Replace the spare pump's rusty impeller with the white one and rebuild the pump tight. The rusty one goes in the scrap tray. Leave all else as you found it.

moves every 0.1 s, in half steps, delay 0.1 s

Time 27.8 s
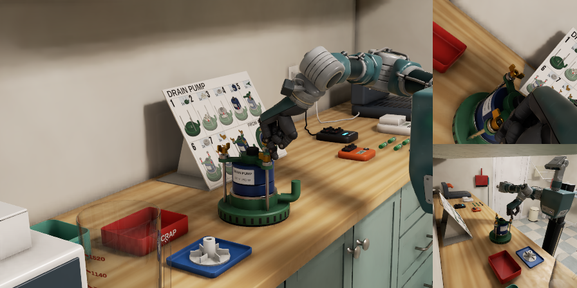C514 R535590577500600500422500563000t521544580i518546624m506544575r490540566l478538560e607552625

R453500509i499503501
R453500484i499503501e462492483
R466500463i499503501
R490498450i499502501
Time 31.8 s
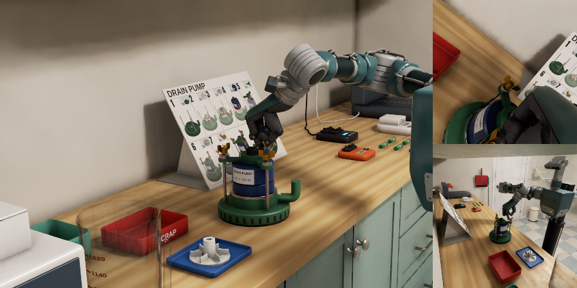C514 R527590580501600500423500563000t521544580i517547624m506544575r490540566l478538560e604552623

Ri500501500
hold
hold
Ri500499500
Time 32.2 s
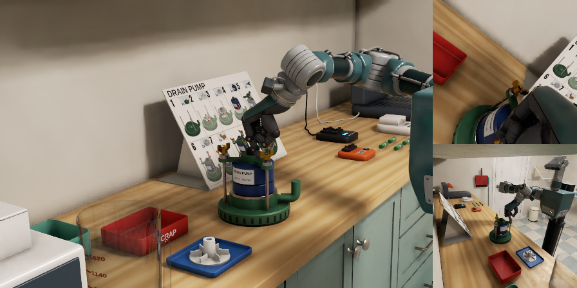C514 R525589577500600500423500563000t521544580i517548624m506544575r490540566l478538560e601551622

Ri500499500
R500490497
R500474497
R504462495500504500500
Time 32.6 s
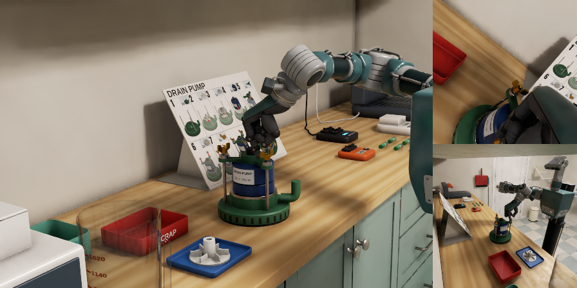C514 R525589577500600500423500563000t521544580i517548625m506544575r490540566l478538560e601551622

R511458496500512500500e498468493
R517466499500518500500e502462494
R523486498500520500500e505468497
R520500498500516500500e507478498
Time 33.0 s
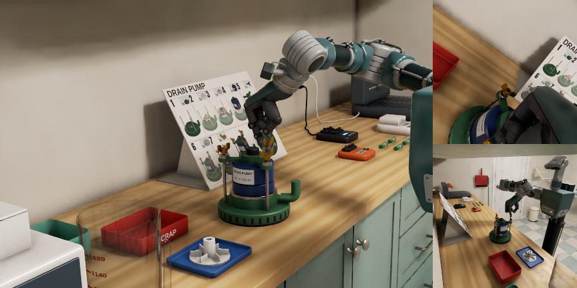C514 R527581577500600500427500569000t521544580i517548624m506544575r490540566l478538560e600545621

R510502498e504488498
hold
hold
Ri500501500
Rt500500508i499509503m500500504
